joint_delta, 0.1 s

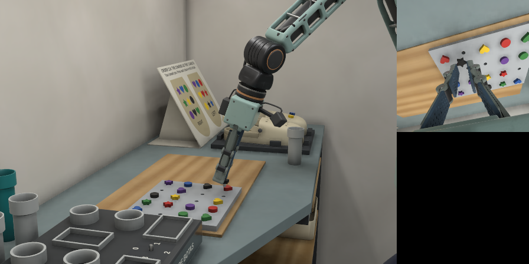R joints -7 20 26 112 -30 37 53, 501 208 75, 32 0 -95, 1 100 0, 20. Torso joints 234. Base. Camera 258 1241 401, 27 -94 -21, -96 -28 0

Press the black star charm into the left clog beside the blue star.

R568444518521564515406489
